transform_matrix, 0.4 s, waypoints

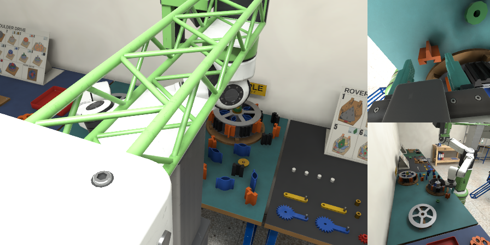R 429 512 84, 0 0 -100, 97 -25 0, 59. Base. Camera -443 -203 984, 73 31 -60, 39 -92 0
matrix: 0.252 0.968 0.000 0.429 0.968 -0.252 -0.004 0.512 -0.004 0.001 -1.000 0.084; gripper: 0.059
base: 0.000 0.000 0.000

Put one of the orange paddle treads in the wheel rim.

matrix: 0.252 0.968 0.001 0.430 0.968 -0.252 0.001 0.513 0.001 0.001 -1.000 0.047
